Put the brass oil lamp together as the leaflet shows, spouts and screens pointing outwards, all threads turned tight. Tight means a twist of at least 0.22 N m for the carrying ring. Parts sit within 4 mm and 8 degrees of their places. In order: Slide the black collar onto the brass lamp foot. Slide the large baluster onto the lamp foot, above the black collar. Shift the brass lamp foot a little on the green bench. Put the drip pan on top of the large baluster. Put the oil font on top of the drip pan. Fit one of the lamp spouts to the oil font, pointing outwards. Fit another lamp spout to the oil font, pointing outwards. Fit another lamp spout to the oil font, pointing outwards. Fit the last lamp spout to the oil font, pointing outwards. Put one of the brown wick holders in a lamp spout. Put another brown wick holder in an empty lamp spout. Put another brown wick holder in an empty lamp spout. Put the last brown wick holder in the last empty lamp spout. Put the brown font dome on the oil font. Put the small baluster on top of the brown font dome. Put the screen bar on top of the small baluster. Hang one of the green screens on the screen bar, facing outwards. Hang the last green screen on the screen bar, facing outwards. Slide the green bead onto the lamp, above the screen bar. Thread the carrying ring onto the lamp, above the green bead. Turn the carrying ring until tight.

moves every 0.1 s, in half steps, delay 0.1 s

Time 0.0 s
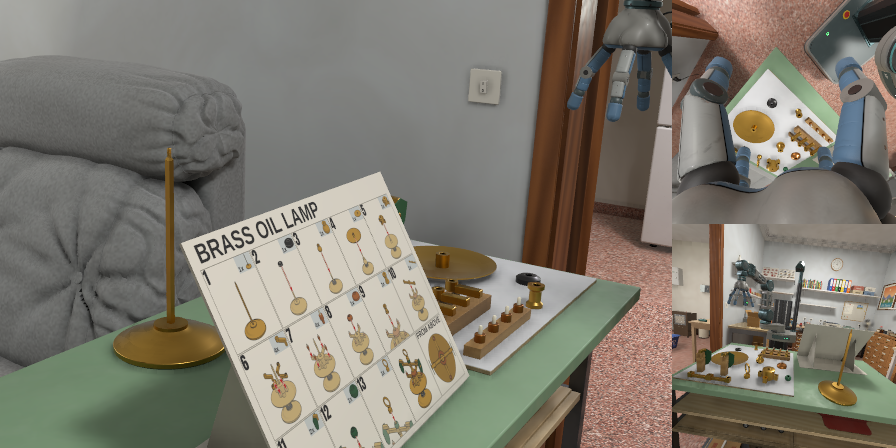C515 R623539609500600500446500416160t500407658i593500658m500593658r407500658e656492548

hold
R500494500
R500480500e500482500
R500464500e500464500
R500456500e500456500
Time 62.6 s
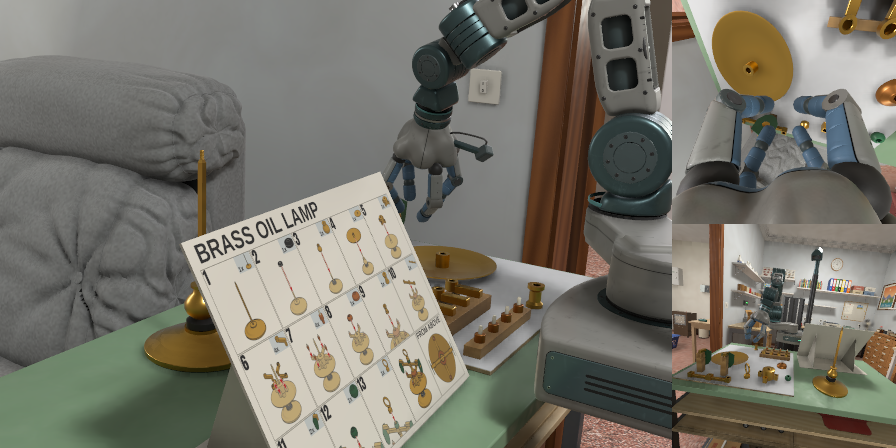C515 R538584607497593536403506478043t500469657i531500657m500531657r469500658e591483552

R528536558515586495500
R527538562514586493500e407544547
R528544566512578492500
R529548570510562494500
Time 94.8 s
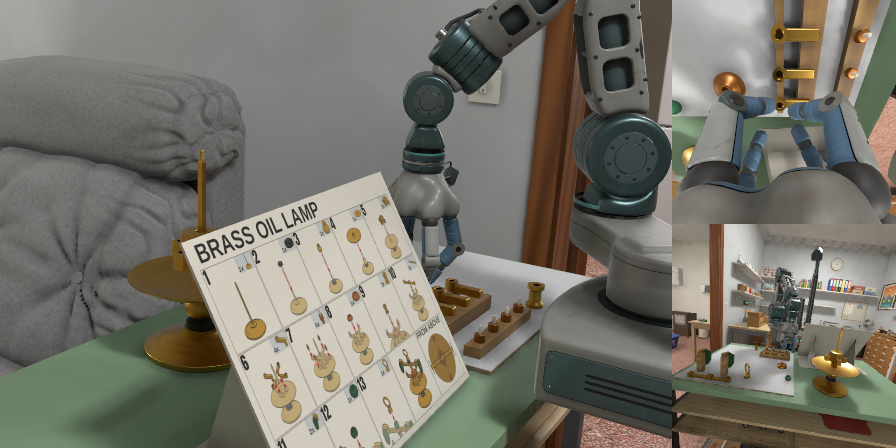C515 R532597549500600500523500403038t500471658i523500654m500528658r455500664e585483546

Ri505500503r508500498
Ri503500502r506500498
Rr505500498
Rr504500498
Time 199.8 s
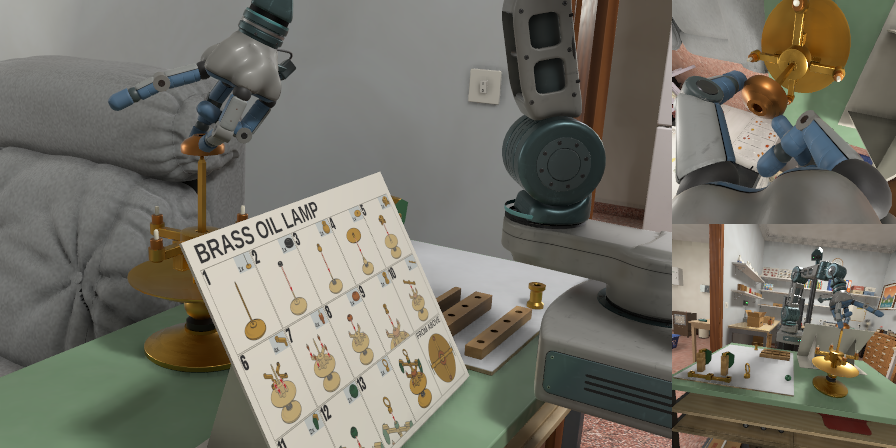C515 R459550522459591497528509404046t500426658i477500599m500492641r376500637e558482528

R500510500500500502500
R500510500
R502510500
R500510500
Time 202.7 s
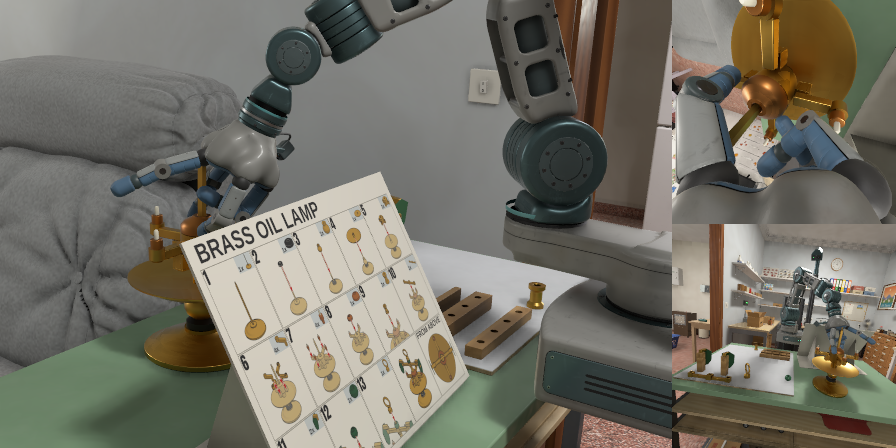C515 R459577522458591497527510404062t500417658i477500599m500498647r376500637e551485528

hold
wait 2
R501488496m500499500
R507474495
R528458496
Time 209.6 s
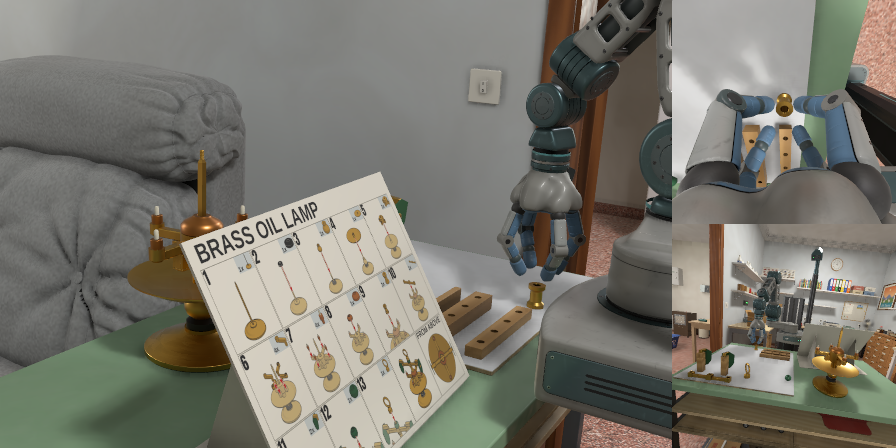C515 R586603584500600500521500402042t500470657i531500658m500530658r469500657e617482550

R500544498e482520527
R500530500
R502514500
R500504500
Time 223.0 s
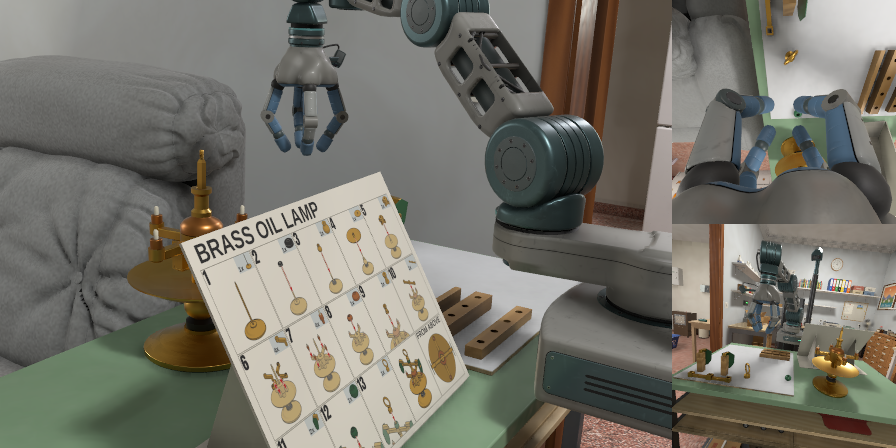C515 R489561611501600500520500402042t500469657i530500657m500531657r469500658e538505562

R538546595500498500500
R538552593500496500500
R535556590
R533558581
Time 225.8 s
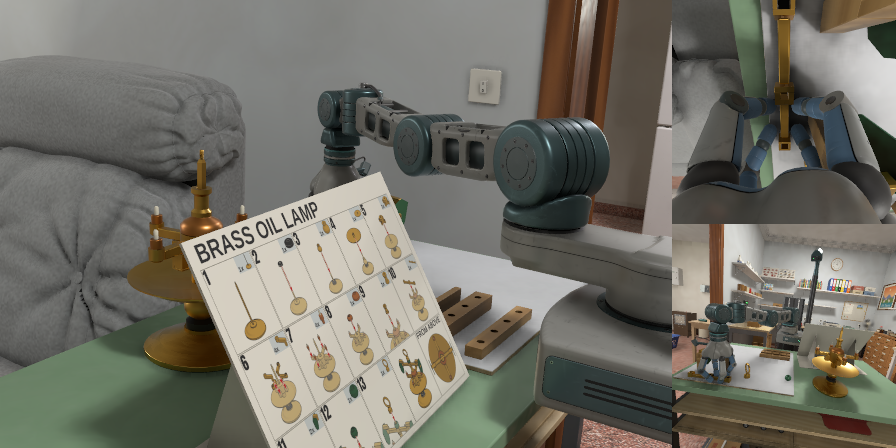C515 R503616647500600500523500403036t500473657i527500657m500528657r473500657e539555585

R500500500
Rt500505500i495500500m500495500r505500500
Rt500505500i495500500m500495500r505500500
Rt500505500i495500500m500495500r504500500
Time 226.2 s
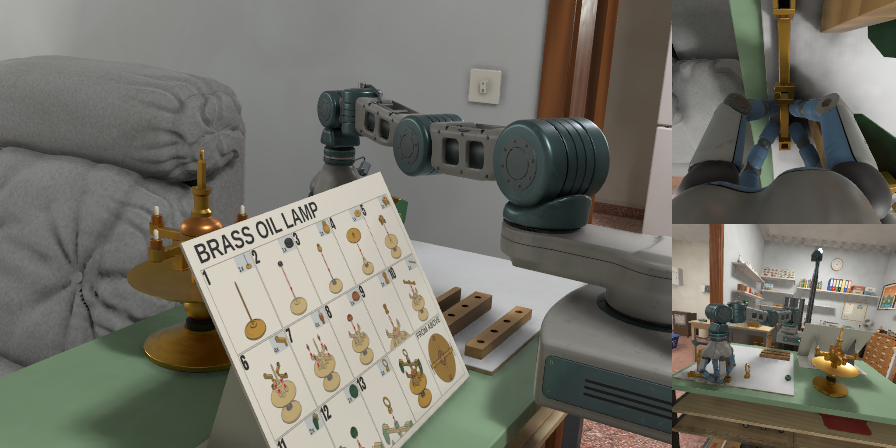C515 R503616647500600500523500403026t500478657i523500657m500523658r477500657e539555585

Rt500505500i495500500m500495500r505500500
Rt500499500i500500499m500499500r505500500
Rt500506497i490500495m500490495r508500496
Rt500516491i476500486m500476486r522500487
Rt500524485i464500476m500464475r533500476
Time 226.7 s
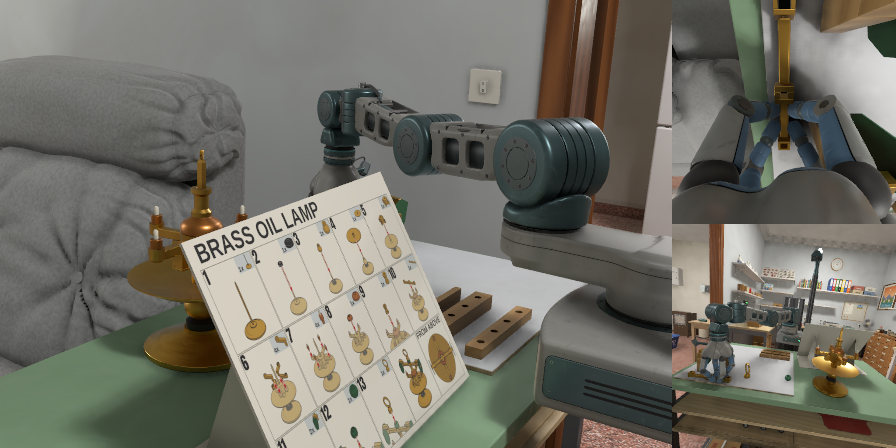C515 R503616647500600500523500403019t500481657i519500657m500519657r481500657e539554585

R500496500t500524485i464500475m500464474r535500475
R500486500r534500476
R500474500m500465475e494476499
R500466500e495462497
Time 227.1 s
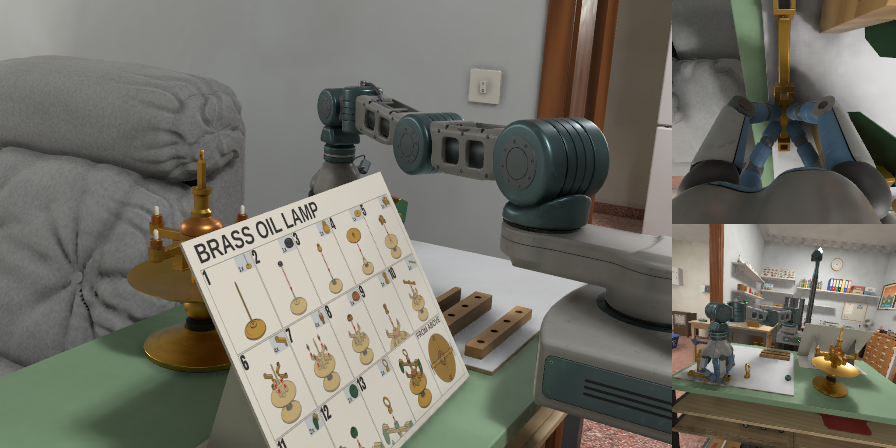C515 R503614647500600500523500403015t500483656i517500656m500517656r483500656e539554585

R500460500
R500458500
R500458500
R498458500
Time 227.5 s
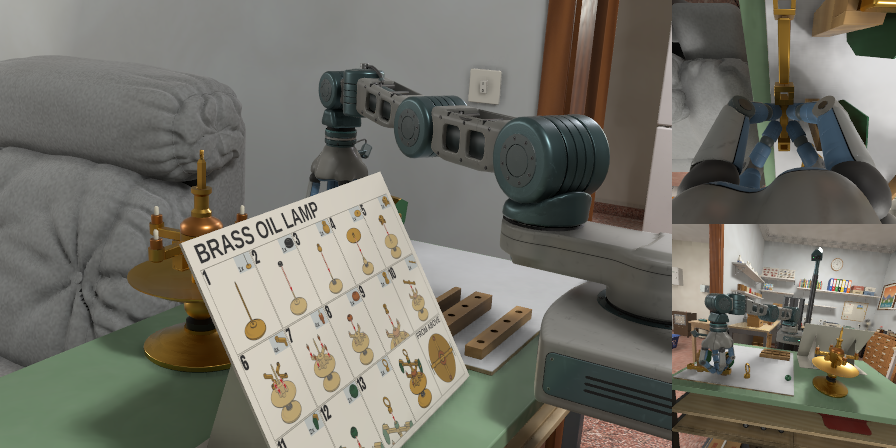C515 R503606648500600500523500403015t500483656i517500656m500517656r483500656e539547585

R500460498
R502460500
R500458498
R500456500
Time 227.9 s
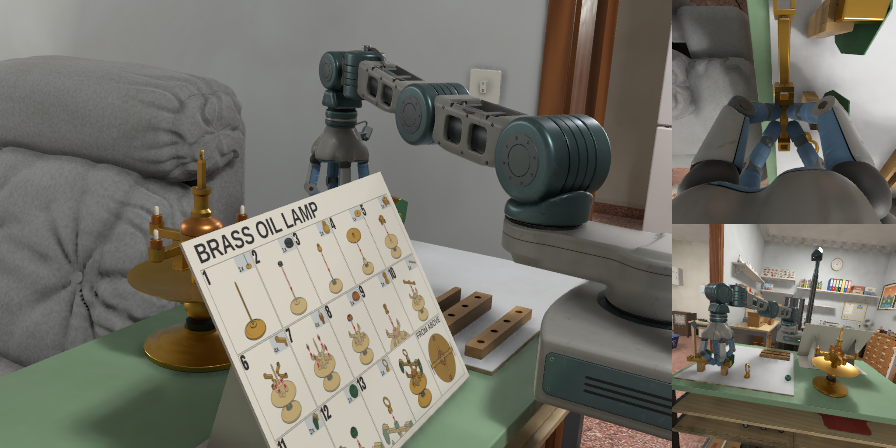C515 R503597647500600500523500403015t500483656i517500656m500517656r483500656e539542586

R501454496
R501448480e501434476
R498440456
R494434427
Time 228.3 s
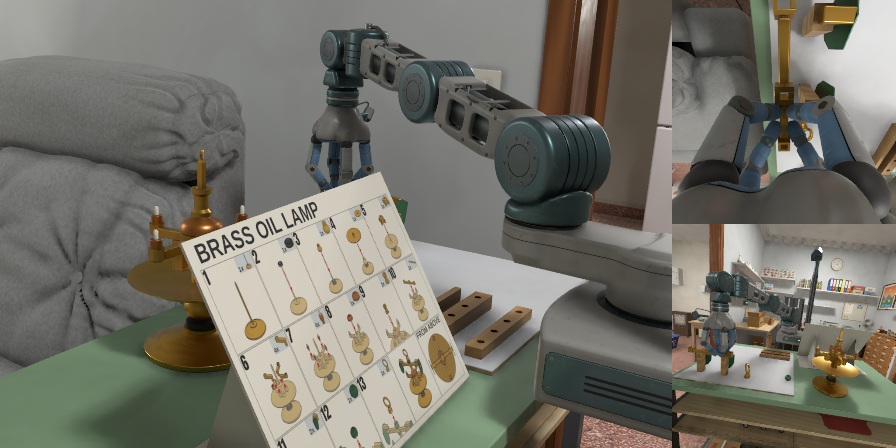C515 R503585643500600500523500403015t500483656i517500656m500517656r483500656e539529581

R493438412e499440424
R489442405e503452425
R490448408
R481450401
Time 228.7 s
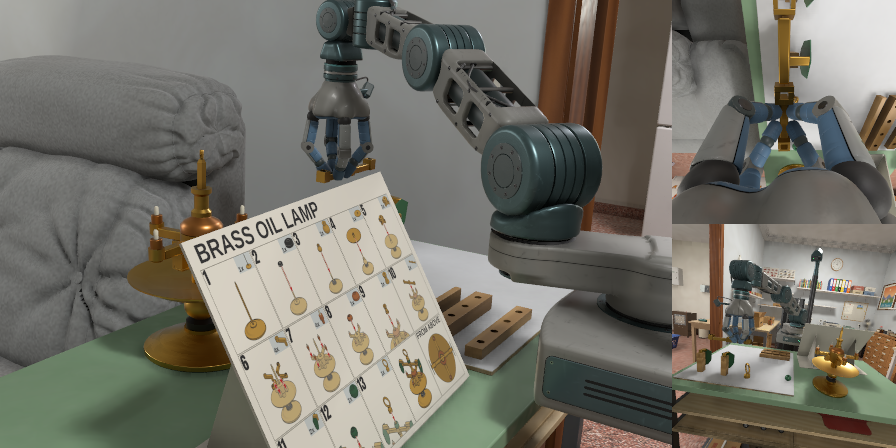C515 R501574626500600501523501403015t500483656i517500656m500517656r483500656e539520568

R479450401
R477452402
R475454404
R471454403
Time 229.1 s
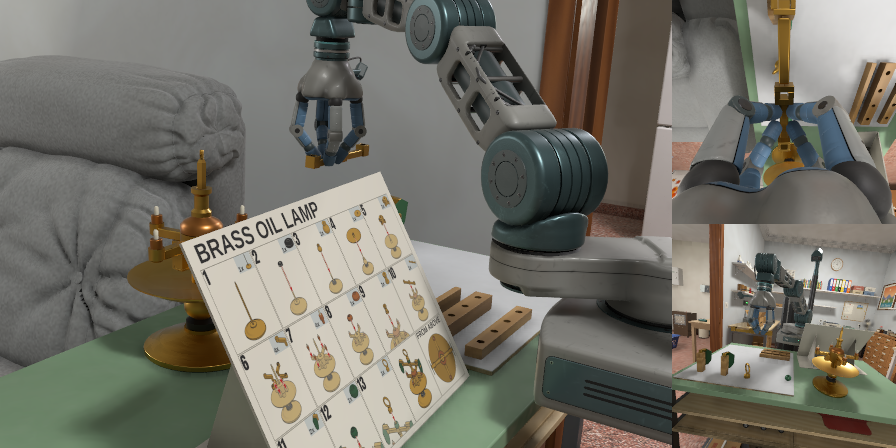C515 R497563605499600500523501403015t500483656i517500656m500517656r483500656e538508549

R466456404t500522487m501465475
R464458404
R462458405
R458460404
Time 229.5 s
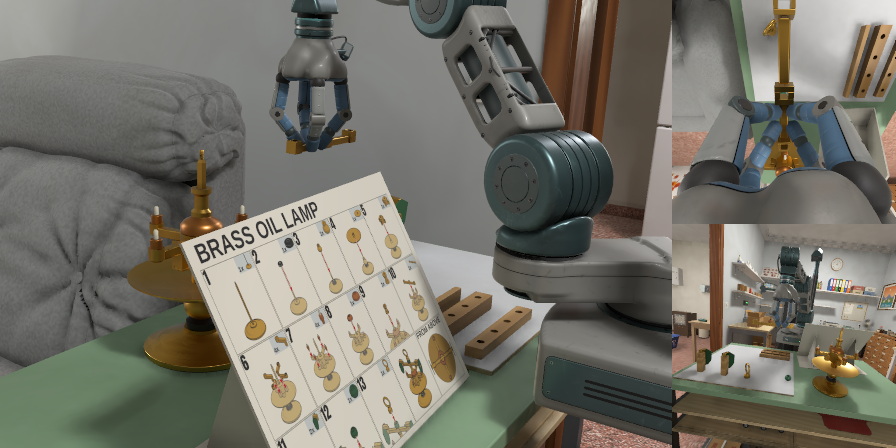C515 R489553581500600500523500403015t500483656i517500656m500517656r483500656e538497530

R457462408e494468445
R455464410e493476451
R451466407500502500500e488486460
R447466410e481498467
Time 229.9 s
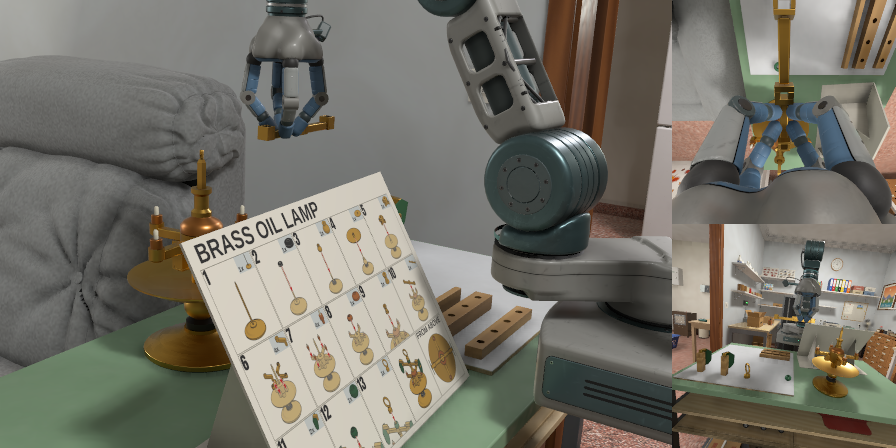C515 R480546564500600500522500403015t500483656i517500656m500517656r483500656e538492522

R443470409
R440474411
R439478414
R435486416
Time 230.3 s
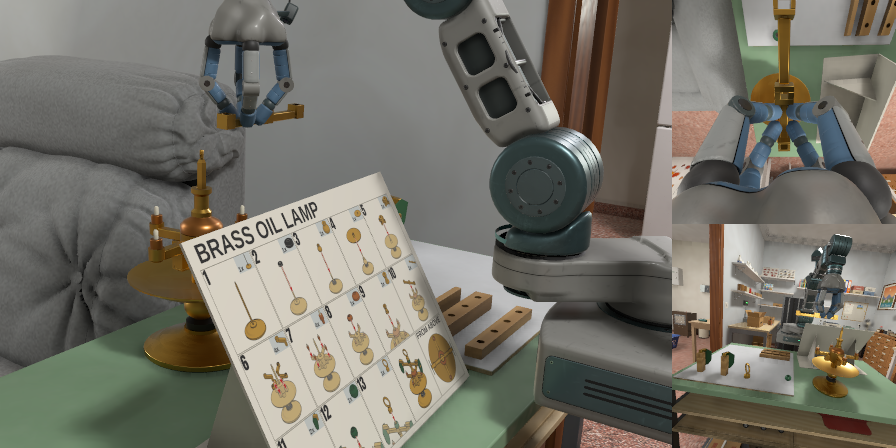C515 R468539544500600501521501402015t500483656i517500656m500517656r483500656e532493515

R433494417
R438506429
R451516444
R469520466
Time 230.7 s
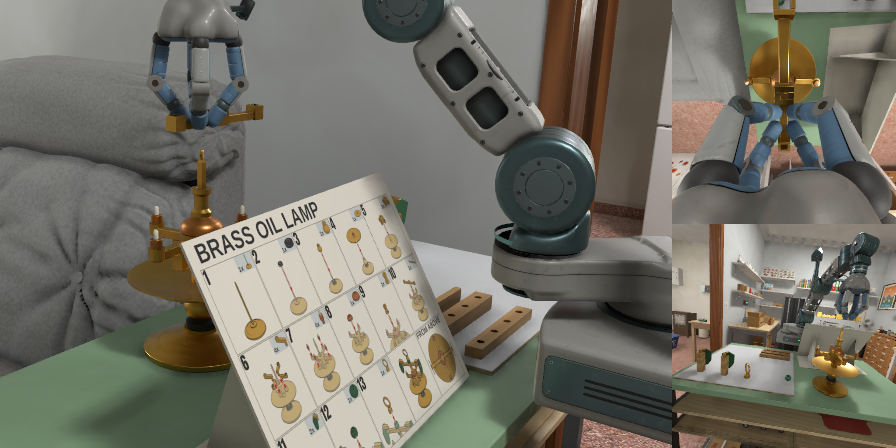C515 R455539528500600501521501402015t500483656i517500656m500517656r483500656e521499512

R484520482m501465475r534500476
R493512494m501465475
Rm501465475
Rm501465475
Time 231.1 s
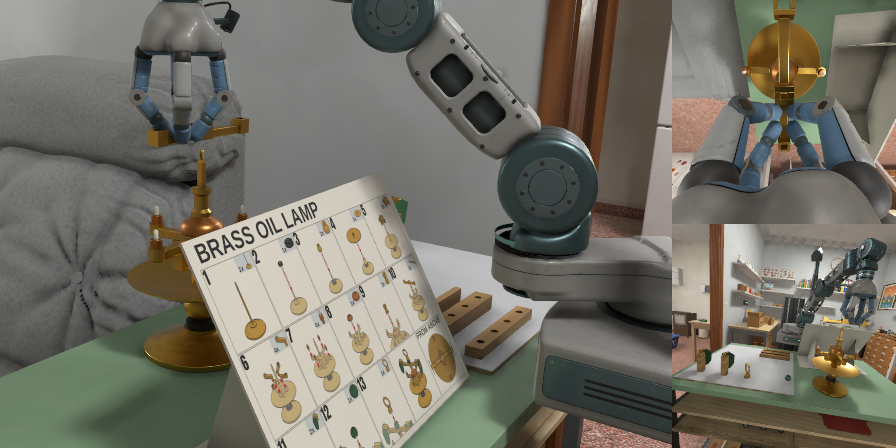C515 R451543524500600500521500402015t500483656i517500656m500517656r483500656e518502510

Rm501465475
R502500500m501465475
R502504500m501465475
R502508502m501465475
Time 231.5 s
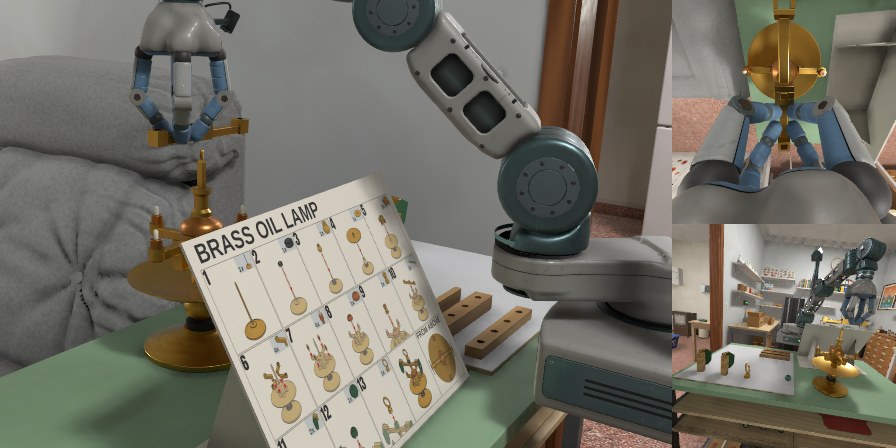C515 R451543524500600500522500402015t500483656i517500656m500517656r483500656e518502510

R502510502m501465475
R500510502m501465475
R500510500502500498500m502465475
R500512500m502465475e499504494
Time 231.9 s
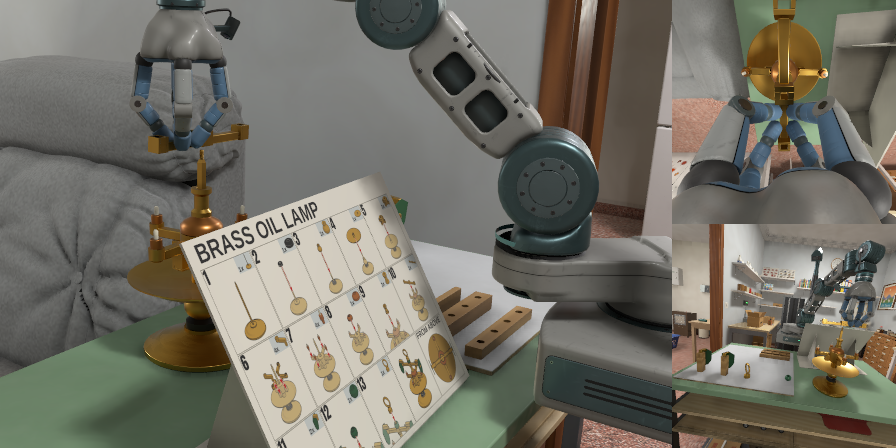C515 R451545524500600500522500402015t500483656i517500656m500517656r483500656e519501509

R502512500m502465475e502502492
R502510498m502465475
R502510500m502465475
R500510502m502465475
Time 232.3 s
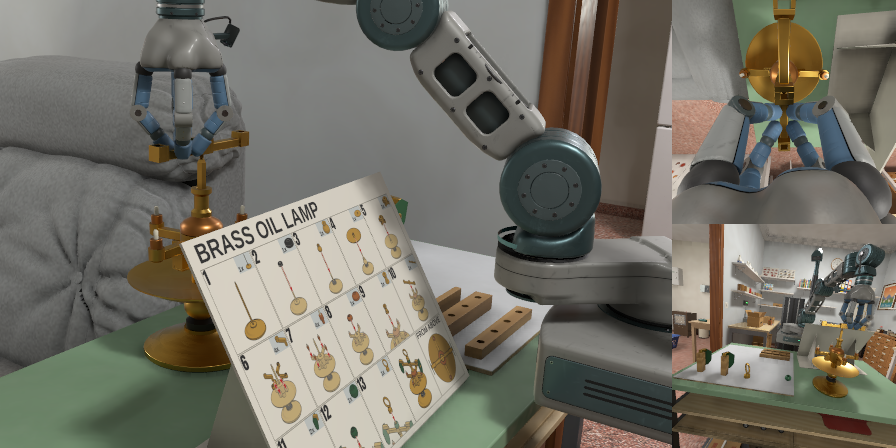C515 R452548524501600501522501402015t500483656i517500656m500517656r483500656e519502508

R500510500m502465475
R500510500t500521488m502465475
R500510500m502465475
R500510500m502465475
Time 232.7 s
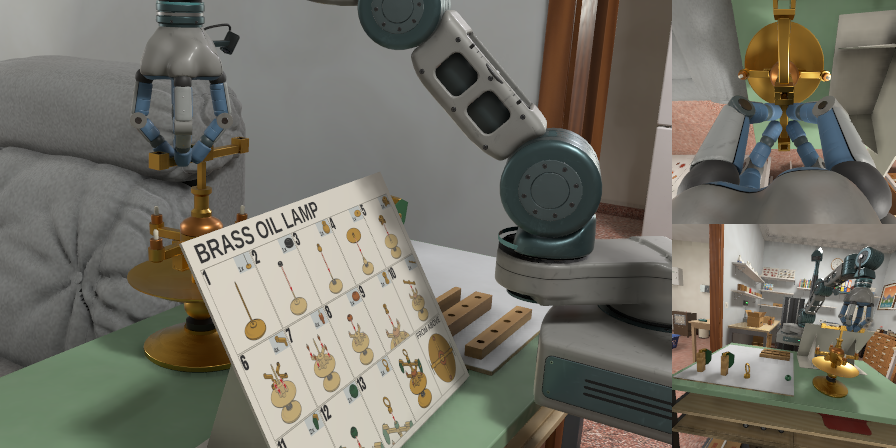C515 R452550524501600501522501402015t500483656i517500656m500517656r483500656e520501508

R500512502m502465475r534500475
R500512502m502465475
R502512502m502465475
R502512502m502465474
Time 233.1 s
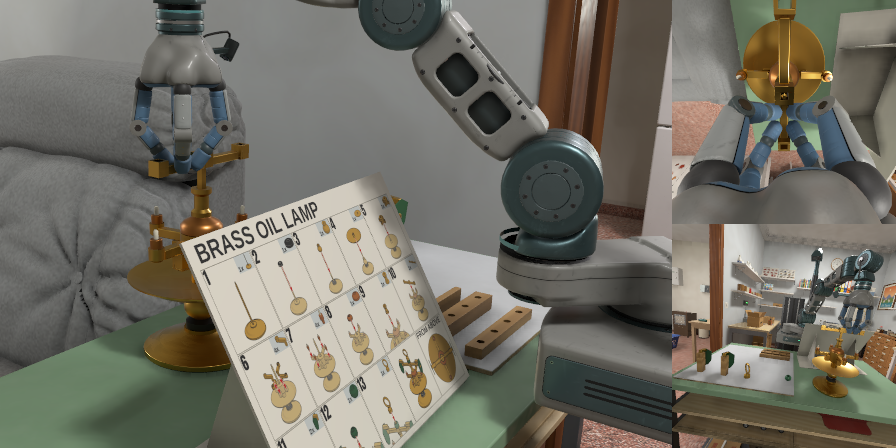C515 R452553524501600501521501402015t500483656i517500656m500517656r483500656e520501508

R500512502m502465474
R500510502m502465474
R500510502m502465475
R502512502m502465475
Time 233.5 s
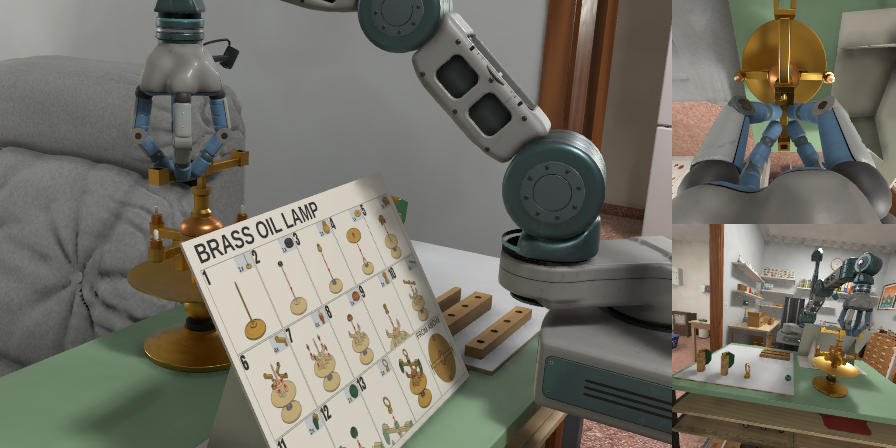C515 R452555524501600501521501402015t500483656i517500656m500517656r483500656e520502507

R502512502m502465475
R500512502m502465475
R500510502m502465475
R500512502m502465475
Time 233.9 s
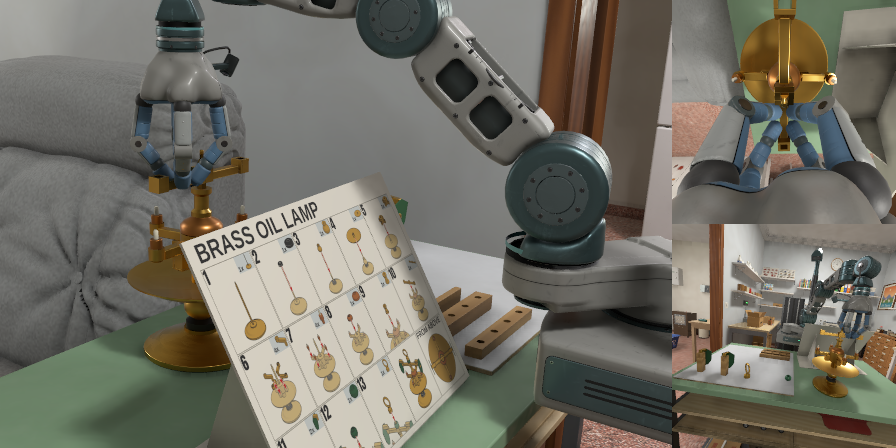C515 R452558524501600501521501402015t500483656i517500656m500517656r483500656e520504507

R500510502i465499475m502465475
Ri465499475m502465475
Ri465499475m502465475r534499475
R502500502i465499475m502465475r534499475
Ri465499475m502465475r534499475
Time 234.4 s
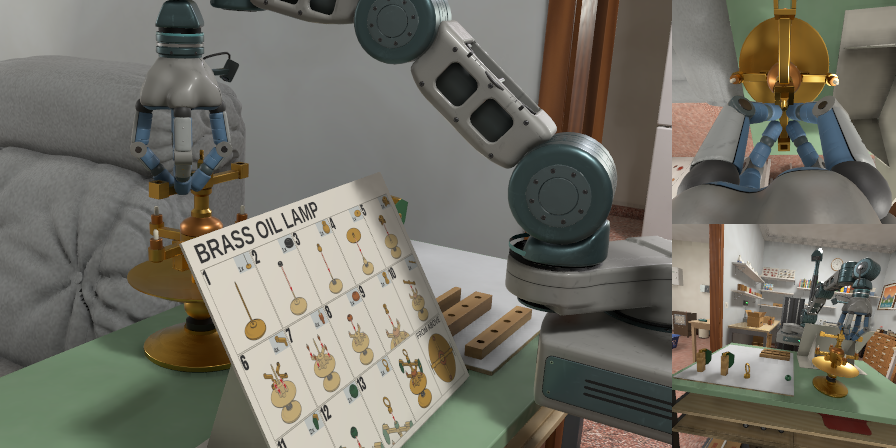C515 R452559524501600501521501402015t500483656i517500656m500517656r483500656e519505506

Ri465499475m502465475r534499475
Rt500513494i477500487m502477487r522500487
Rt500502499i496500498m500496498r504500498
Rt500498500i502500500m500502500r498500500
Rt500497500i504500500m500503500r497500500
Rt500493500i507500500m500507500r494500500
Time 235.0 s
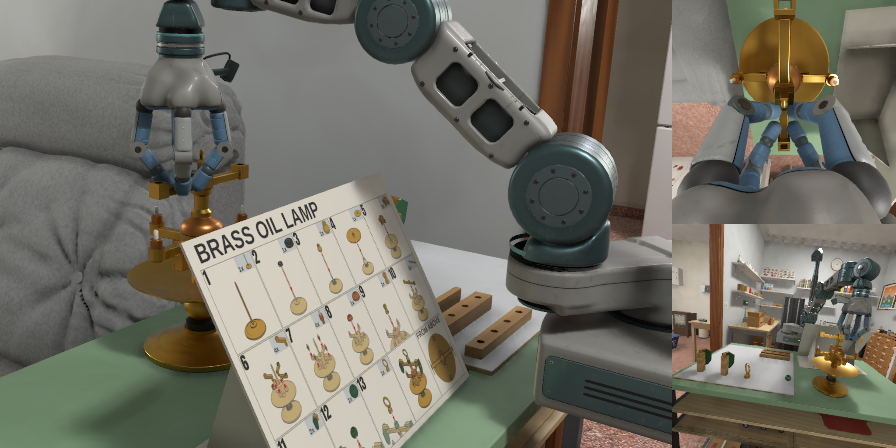C515 R452559524501600501521501402019t500481656i519500657m500519657r481500657e519505506

R500500500t500492500i508500500m500508500r493500500
Rt500494500m500507500r493500500
Rt500497501i503500501m500503501r496500501
R500494498
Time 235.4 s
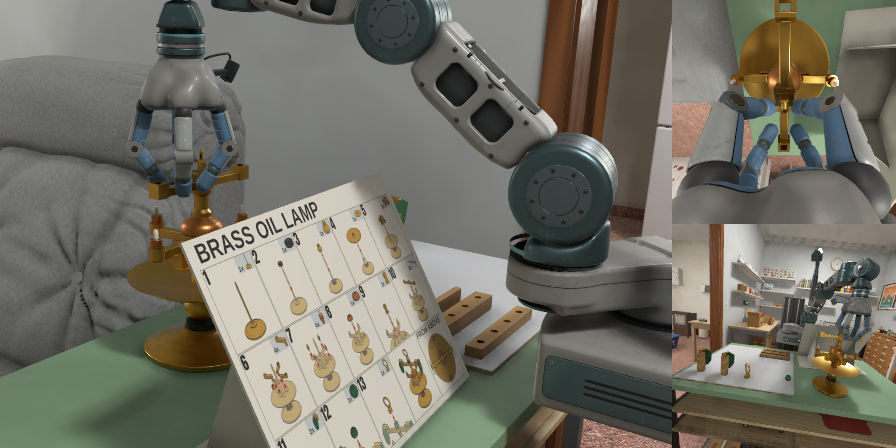C515 R452559524501600501521501402035t500473656i527500657m500527657r474500657e519505506

R499482496t500500501
R497464497
R500438500
R521428507498502500500
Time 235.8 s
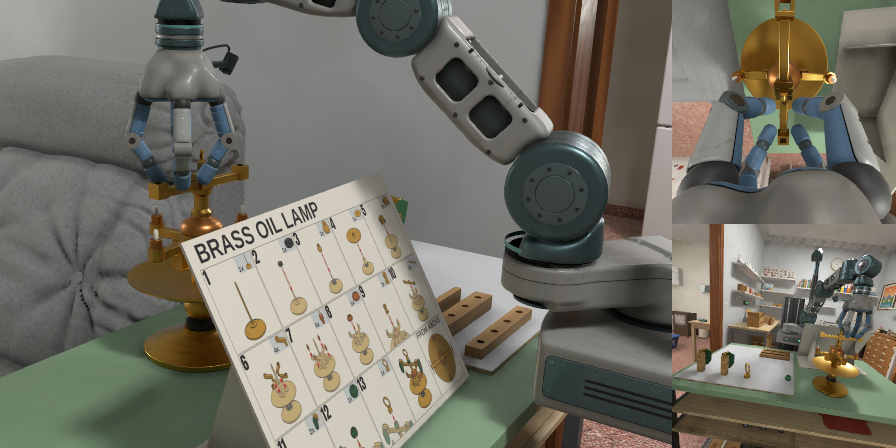C515 R451554524501600502521501402036t500472658i528500658m500528658r472500658e520501508

R561436520498510502500
R592458535500520500500
R609482552500534500500
R611504564498548500500
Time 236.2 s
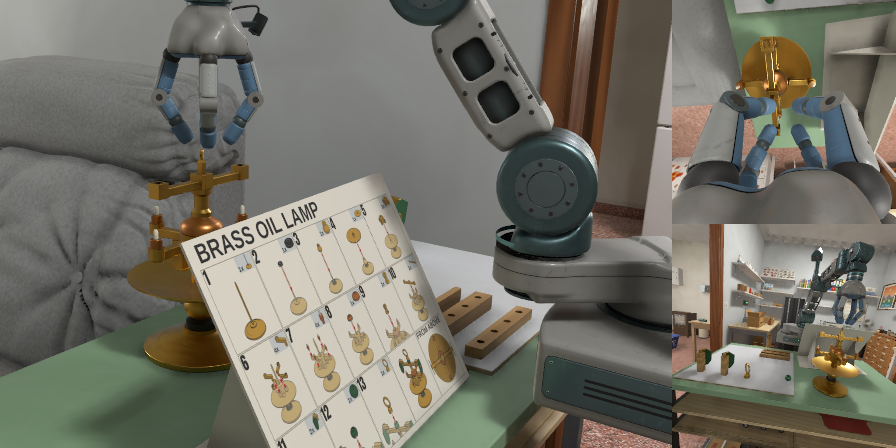C515 R462542528500600501514501401036t500472658i528500658m500528658r472500658e530493508

R605516569496558499500e586464520
R598520574496566499500e574474527
R594526585496570499500
R589532586496570499500
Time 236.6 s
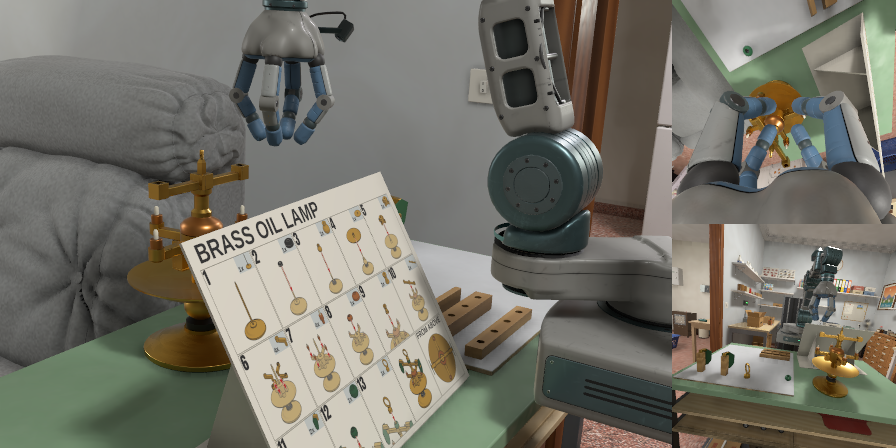C515 R485545543499600499473499404036t500472658i528500658m500528658r472500658e549484510

R582532592498570500500
R575534601498570502500
R569536604498570502500
R562538606500570502500
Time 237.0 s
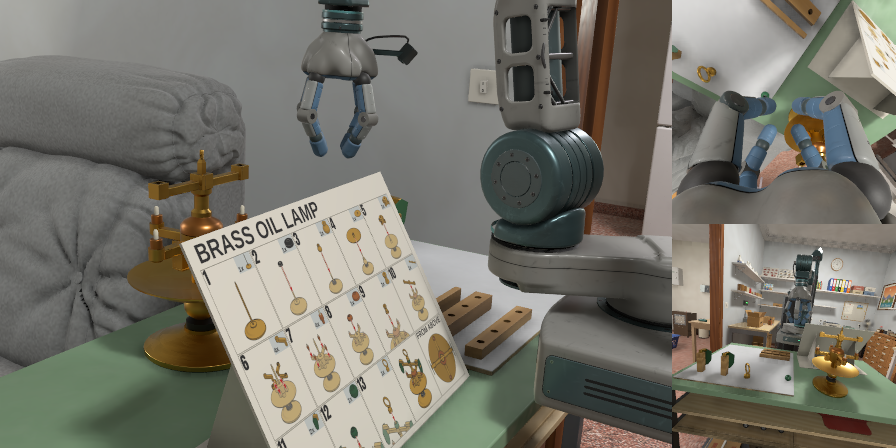C515 R504553566497600497424496436036t500472658i528500658m500528658r472500658e556483518

R553540610500570502500
R544540613500570502500
R535540617502568502500
R528542619502568502500
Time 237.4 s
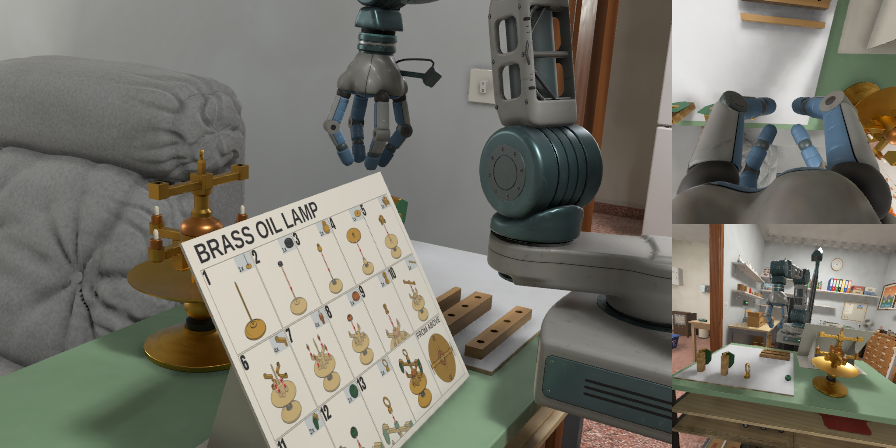C515 R514561587494600498403494477036t500472658i528500658m500528658r472500658e556485528

R520542619502570502500
R514542620503566503500
R504542620503558503500
R496542616503546503500
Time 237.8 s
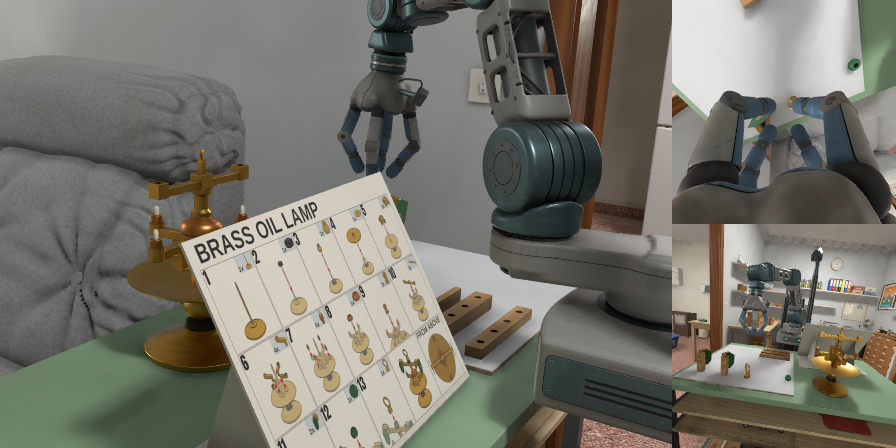C515 R519570613493600501404493527036t500472658i528500658m500528658r472500658e554491548

R490540606502532502500
R487534585502518502500
R487526559504508501500
R488518534
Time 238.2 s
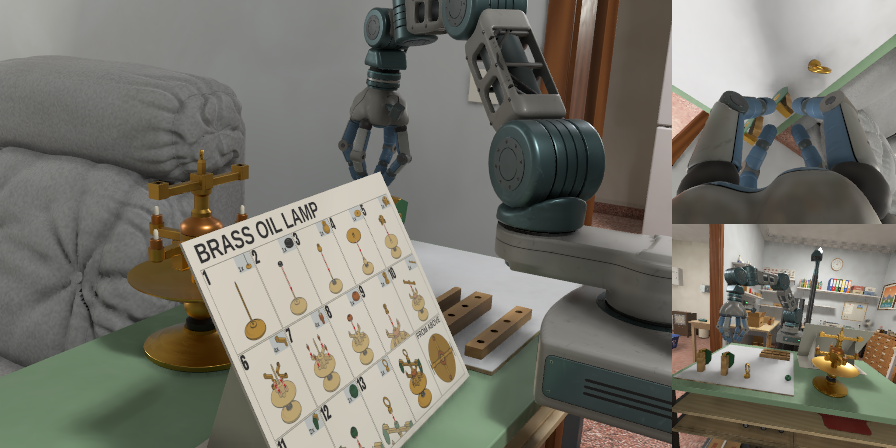C515 R518579635493600503415493552036t500472658i528500658m500528658r472500658e552502568

R491508512
R495502503
hold
hold
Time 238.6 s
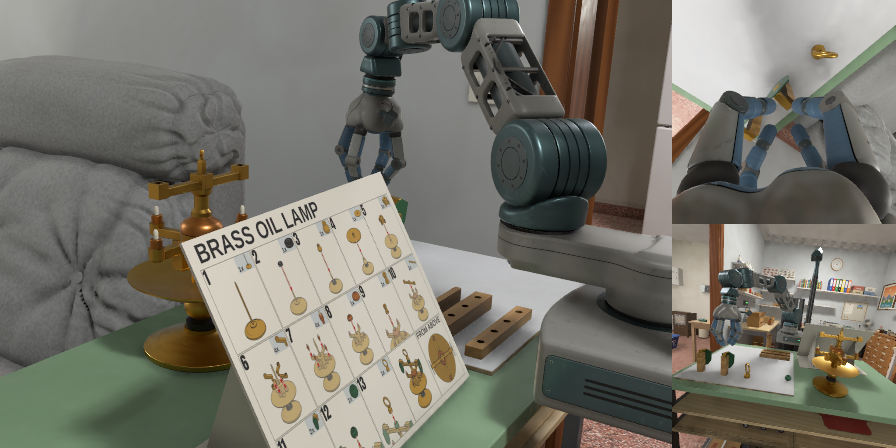C515 R516581640493600505415492552036t500472658i528500658m500528658r472500658e551505572

hold
R500512498t500498500i502500500m500502500r498500500
R500528498500502500500t500494500i506500500m500506500r494500500e492512498
R500544498r495500500
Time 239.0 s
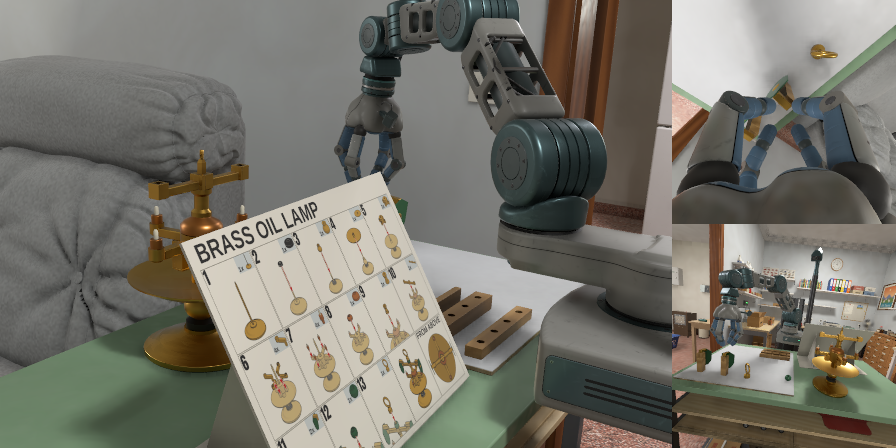C515 R516583639493600505415491552038t500471658i529500658m500529658r471500658e550506572

R500552498
R502544500
R500530500
R498514498
